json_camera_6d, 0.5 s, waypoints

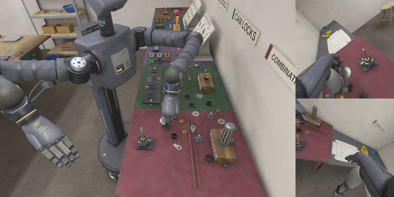R -276 163 562, 5 75 66, 85 32 -43, 96, tips 15 -12 123, 21 106 124, 4 106 125, -13 107 122, -28 104 102. L 78 108 814, -4 74 67, 13 -66 74, 21, tips 17 -21 107, 17 -70 109, 6 -45 63, -10 -42 56, -22 -41 51. Camera 753, -5 -75 -66
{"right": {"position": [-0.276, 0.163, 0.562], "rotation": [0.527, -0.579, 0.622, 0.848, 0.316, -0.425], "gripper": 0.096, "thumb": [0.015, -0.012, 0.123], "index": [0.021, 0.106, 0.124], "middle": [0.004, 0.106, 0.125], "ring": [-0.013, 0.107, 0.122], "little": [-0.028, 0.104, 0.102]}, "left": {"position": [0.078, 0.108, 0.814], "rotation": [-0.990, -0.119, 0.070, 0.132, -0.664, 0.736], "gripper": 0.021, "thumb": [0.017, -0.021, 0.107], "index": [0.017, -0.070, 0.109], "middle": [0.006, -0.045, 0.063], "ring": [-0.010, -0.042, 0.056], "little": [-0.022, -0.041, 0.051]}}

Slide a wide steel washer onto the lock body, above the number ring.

{"right": {"position": [-0.276, 0.164, 0.563], "rotation": [0.527, -0.580, 0.621, 0.848, 0.316, -0.425], "gripper": 0.096, "thumb": [0.015, -0.012, 0.123], "index": [0.021, 0.106, 0.124], "middle": [0.004, 0.106, 0.125], "ring": [-0.013, 0.107, 0.122], "little": [-0.028, 0.104, 0.102]}, "left": {"position": [-0.030, 0.105, 0.768], "rotation": [-0.990, -0.123, 0.069, 0.133, -0.658, 0.741], "gripper": 0.006, "thumb": [0.017, -0.029, 0.105], "index": [0.019, -0.060, 0.105], "middle": [0.006, -0.045, 0.062], "ring": [-0.010, -0.042, 0.056], "little": [-0.021, -0.042, 0.051]}}
